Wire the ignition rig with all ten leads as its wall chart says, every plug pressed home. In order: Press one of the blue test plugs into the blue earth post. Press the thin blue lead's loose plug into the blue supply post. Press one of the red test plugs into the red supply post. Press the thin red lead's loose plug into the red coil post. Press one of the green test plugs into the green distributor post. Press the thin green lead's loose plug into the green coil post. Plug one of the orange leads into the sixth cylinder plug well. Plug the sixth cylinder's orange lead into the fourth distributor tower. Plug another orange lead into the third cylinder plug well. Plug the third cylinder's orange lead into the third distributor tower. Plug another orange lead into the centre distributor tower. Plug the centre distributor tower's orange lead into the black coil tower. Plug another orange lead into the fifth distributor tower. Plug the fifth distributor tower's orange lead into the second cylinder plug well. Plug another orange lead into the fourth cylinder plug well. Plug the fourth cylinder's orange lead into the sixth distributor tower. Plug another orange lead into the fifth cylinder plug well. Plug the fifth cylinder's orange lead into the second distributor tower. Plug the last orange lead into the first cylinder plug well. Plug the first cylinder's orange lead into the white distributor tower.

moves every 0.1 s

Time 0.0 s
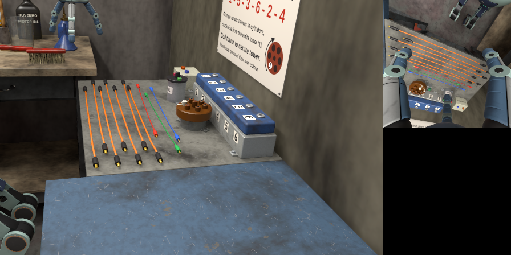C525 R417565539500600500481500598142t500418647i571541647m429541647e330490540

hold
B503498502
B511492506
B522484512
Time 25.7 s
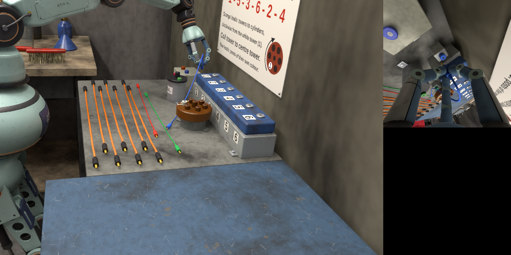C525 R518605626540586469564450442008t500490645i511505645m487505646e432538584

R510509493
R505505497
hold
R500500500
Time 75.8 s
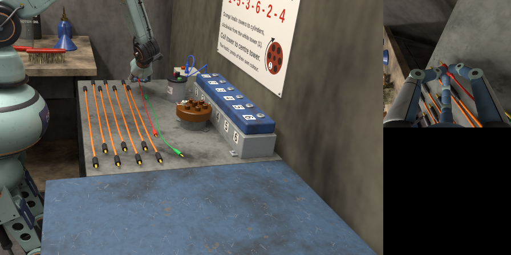C525 R453630633480569569519572433007t500490644i512504645m489504645e432509565

hold
hold
R500500500
R500496500
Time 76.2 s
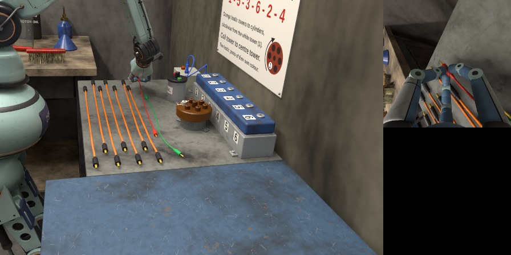C525 R453629633480569569519572433007t500490644i512504645m489504645e432508565

R500490501499499499500
R498481502497498497500
R497471503495497495500
R494465506493495493500
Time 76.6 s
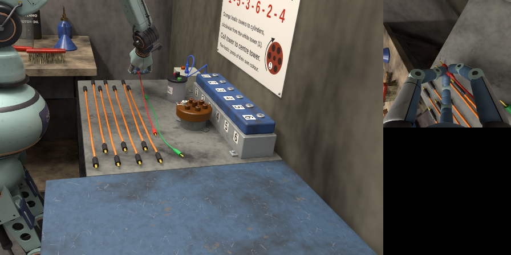C525 R452619634481574564525567430007t500490644i512504645m489504645e427501563

R490461511491493491500
R486464517489492490500
R483470520488492489500
R481478523488492488500
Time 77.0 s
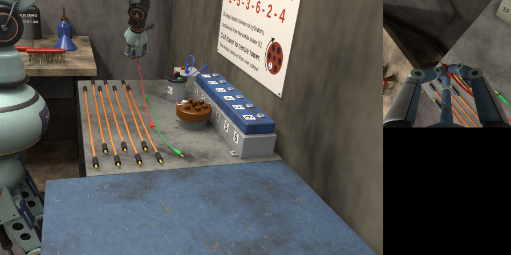C525 R446605641487586549543549425007t500490644i512504645m489504645e413490564

R480484525489492489500
R481488526488492489500
R484491525488492488500
R489492523488492488500
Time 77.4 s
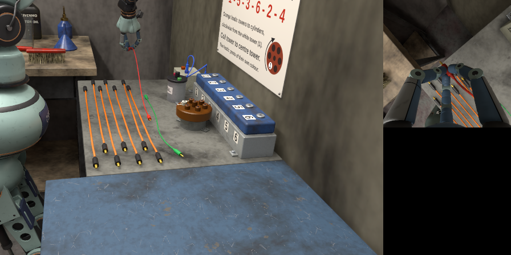C525 R439600652498595532560527424007t500490644i512504645m489504645e403488571

R496493522488492488500
R504494519489493488500t500500499
R510495518489492488500
R516496515488492488500t500501500
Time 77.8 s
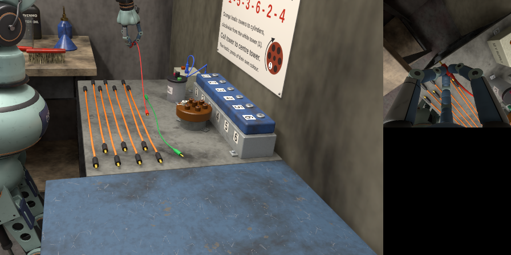C525 R441598659510598518570506429007t500490644i512504645m489504645e400493579

R523497513488492488500t500501500
R528497511489492488500
R532498510489492488500
R533500508489492488500
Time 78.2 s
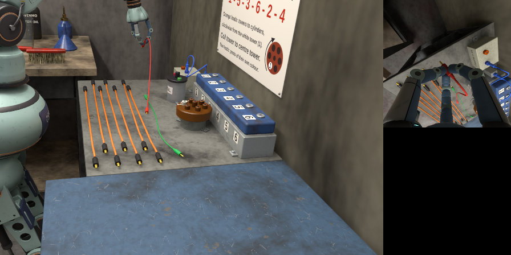C525 R455596664528596501578478441007t500490644i512504645m489504645e402503588

R534501507488492488500
R534502505488492488500
R534503502489492488500
R534505500489492488500
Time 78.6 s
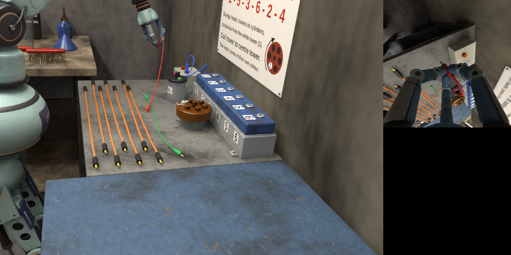C525 R468597665542590490578458454007t500490644i512504645m489504645e405516596

R535507497489492488500
R537511495489492488500
R540514493489492488500m508499497
R538516492491494490500
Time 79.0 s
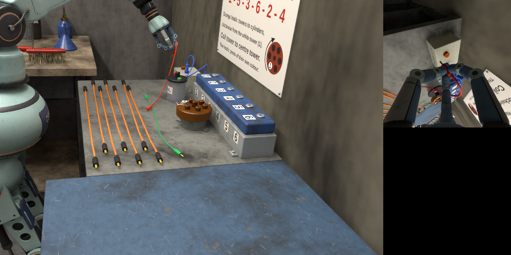C525 R485601663559579481574439473007t500490644i512504645m489504645e409529599

R532515492494495492500
R524512494496496495500t500502499
R515508496497498497500
R508505498
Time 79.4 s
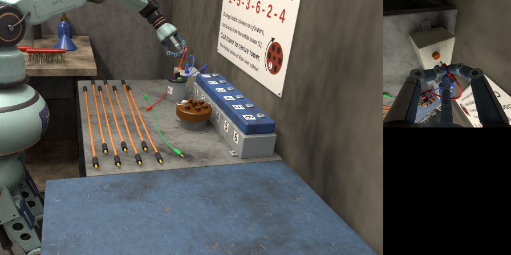C525 R497607659566572479570431482007t500491644i512504645m489504645e413537600

R503502499
hold
hold
hold
hold
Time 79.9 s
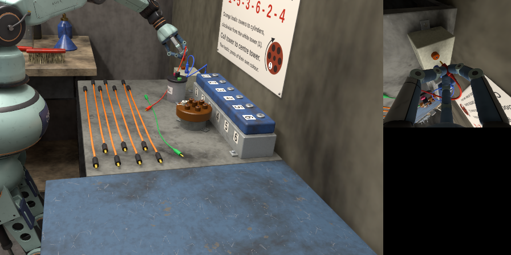C525 R497607659566572479570431482007t500491644i512504645m489504645e414537600

R499503501498500499500
R498506501496500498500
R498507501
R500506501
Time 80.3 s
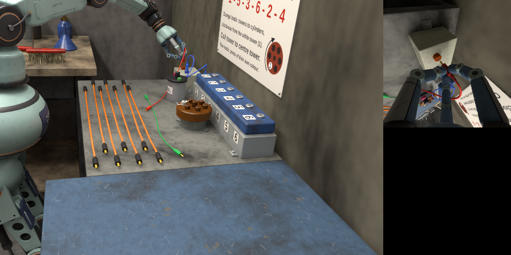C525 R496609659567570476569429484007t500491644i512504645m489504645e413541601

R501505500
R501505499
R501504499
R500502500t500501500i492499497
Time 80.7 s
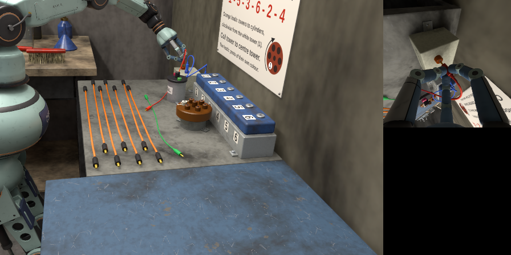C525 R497611659567570476569429484007t500491644i512504645m489504645e413542601

hold
hold
Rt500501499
hold
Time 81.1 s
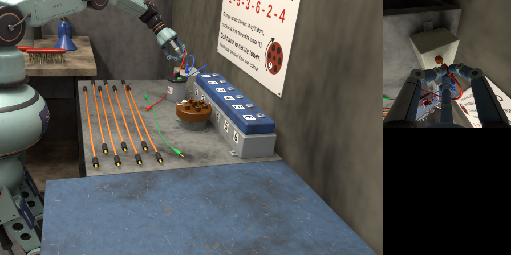C525 R497611659567570476569429484007t500491644i512504646m489504645e413543601

R500501500t500502498i490498495m510498495
R500504500t500504498i487497494m513497494
R500507500i487497493m513496493
R500507501i487496493
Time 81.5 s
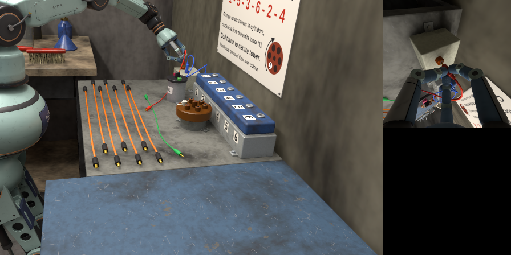C525 R497612659567570476568429484005t500493643i512505645m489504645e413543601

Rm513495493
hold
hold
R501505499
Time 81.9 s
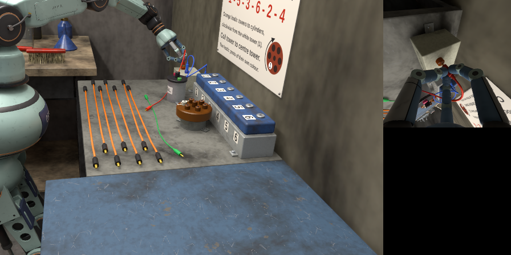C525 R497612660568570477568429484005t500493643i512505645m489504645e413544601

R501506500m513496493
hold
Rt500501500
Ri487496493
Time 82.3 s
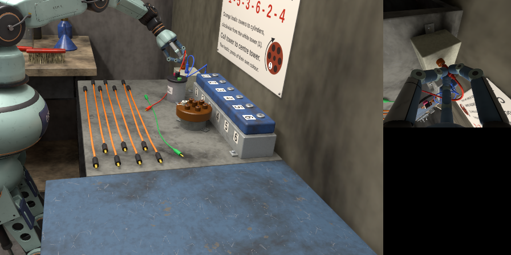C525 R497613660567570476568429484005t500493643i512504645m490504645e413545601

hold
Rt500501499
Rm514496493
R500503499500500501500i490497495m510497495
R500502499501500503500t500501500i496499498m504499498
R501499500502500505500t500499500i501500500m499500500
R503496499502500506500t500496501i502501500m497501500
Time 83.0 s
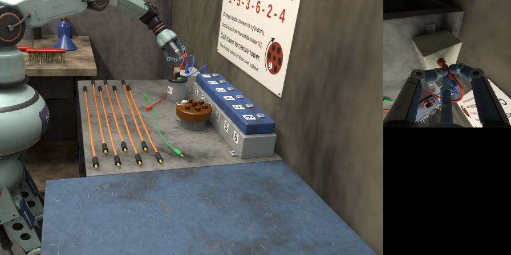C525 R497613660565573477571432483006t500493643i513505645m489505645e414544601

R504492499502500507500t500495501i503502500m497502500
R505490499502500507500
R505491498502500506500t500498500i501501500
R503495499t500496501i501502500m498502500
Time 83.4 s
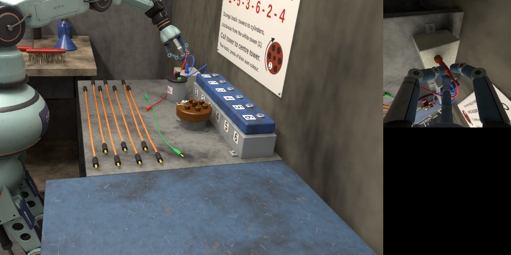C525 R498609659557579480577439481014t500488644i515507645m486507645e417544599

Rm499501501
hold
Rt500500502i497500501m502500501
Ri497500501m503499501
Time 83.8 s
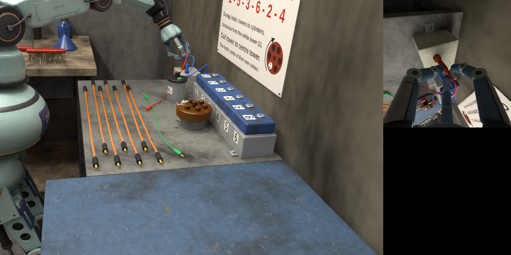C525 R498609659557580480578440481017t500485646i515508646m486508646e417544599

Rt500502502i497499501m504499501
Rt500504500i496498500m504498500
Rt500499500i496498500m505497500
R500500500i496497500m505497500
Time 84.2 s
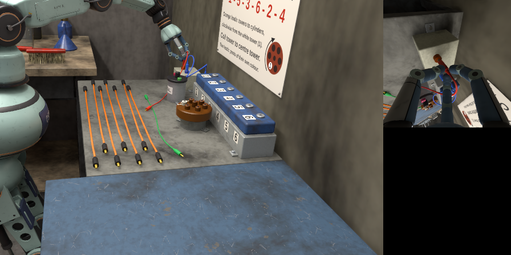C525 R498609659557580480578440481010t500486647i511506647m490506647e417544599

Ri496497500m505497500
Ri498499500m500500499
Rt500505498i495498497m506497496
Rt500509497i490495494m511494493
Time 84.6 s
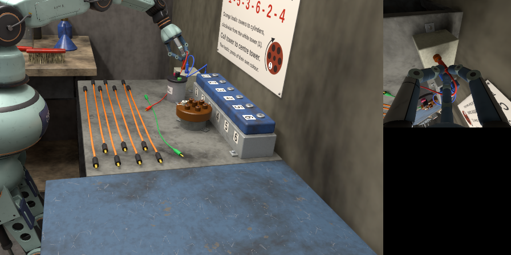C525 R498609659557580480578440481007t500486646i509505647m491504647e417543599

Rt500512495i486492491m516492491
hold
hold
hold
R499503500
